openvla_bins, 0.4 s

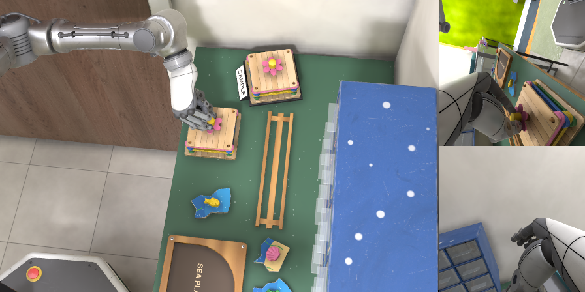R 6 312 905, 62 -23 75, 74 48 -47, 104, tips 9 -10 133, 25 112 135, 7 113 135, -11 113 131. L -23 -60 1434, 64 46 62, 25 -88 40, 4, tips 16 -36 134, 17 -65 135, 7 -48 68, -11 -47 60. Base. Camera 1348, -7 -42 -90

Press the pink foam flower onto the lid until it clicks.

128 128 128 128 128 128 255 128 128 128 128 128 128 128 128 128 128 128 128 128 126 124 128 128 128 0 128 128 128 128 128 128 128 128 128 128 128 128 128 128 128
